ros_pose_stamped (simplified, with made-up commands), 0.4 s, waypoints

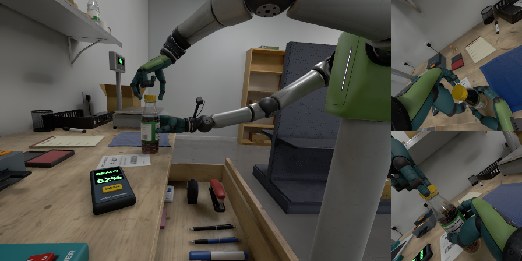R 710 233 244, 25 95 -20, 96 -21 17, 51, tips 16 13 124, 20 81 125, 4 78 125, -12 74 122, -28 76 110. L 711 238 356, -1 0 -100, -79 -61 1, 51, tips 15 -13 124, 24 -80 125, 6 -80 125, -10 -40 66, -21 -40 59. Camera 352 763 376, 33 -92 -21, -94 -35 6
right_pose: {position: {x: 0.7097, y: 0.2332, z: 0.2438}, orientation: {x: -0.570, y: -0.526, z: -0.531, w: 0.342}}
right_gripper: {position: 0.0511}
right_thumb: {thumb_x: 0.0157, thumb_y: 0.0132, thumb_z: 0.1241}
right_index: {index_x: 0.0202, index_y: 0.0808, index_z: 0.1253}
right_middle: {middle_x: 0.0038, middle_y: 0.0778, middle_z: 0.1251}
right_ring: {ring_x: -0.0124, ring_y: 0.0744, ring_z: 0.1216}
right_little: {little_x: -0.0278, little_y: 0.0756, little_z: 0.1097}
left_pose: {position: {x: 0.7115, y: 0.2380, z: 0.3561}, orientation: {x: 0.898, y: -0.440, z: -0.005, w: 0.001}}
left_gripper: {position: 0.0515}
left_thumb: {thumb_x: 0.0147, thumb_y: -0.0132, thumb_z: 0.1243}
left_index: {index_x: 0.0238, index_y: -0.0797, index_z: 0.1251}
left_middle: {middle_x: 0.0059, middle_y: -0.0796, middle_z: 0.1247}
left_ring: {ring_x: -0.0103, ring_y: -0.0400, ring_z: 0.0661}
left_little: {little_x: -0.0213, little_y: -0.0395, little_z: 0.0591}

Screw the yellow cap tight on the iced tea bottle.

right_pose: {position: {x: 0.7097, y: 0.2330, z: 0.2435}, orientation: {x: -0.570, y: -0.525, z: -0.532, w: 0.341}}
right_gripper: {position: 0.0372}
right_thumb: {thumb_x: 0.0176, thumb_y: 0.0487, thumb_z: 0.1153}
right_index: {index_x: 0.0199, index_y: 0.0596, index_z: 0.1215}
right_middle: {middle_x: 0.0042, middle_y: 0.0659, middle_z: 0.1222}
right_ring: {ring_x: -0.0120, ring_y: 0.0700, ring_z: 0.1208}
right_little: {little_x: -0.0277, little_y: 0.0755, little_z: 0.1097}
left_pose: {position: {x: 0.7124, y: 0.2376, z: 0.3580}, orientation: {x: 0.892, y: -0.452, z: -0.005, w: -0.003}}
left_gripper: {position: 0.0378}
left_thumb: {thumb_x: 0.0147, thumb_y: -0.0232, thumb_z: 0.1243}
left_index: {index_x: 0.0238, index_y: -0.0707, index_z: 0.1251}
left_middle: {middle_x: 0.0059, middle_y: -0.0706, middle_z: 0.1247}
left_ring: {ring_x: -0.0103, ring_y: -0.0399, ring_z: 0.0661}
left_little: {little_x: -0.0209, little_y: -0.0396, little_z: 0.0591}
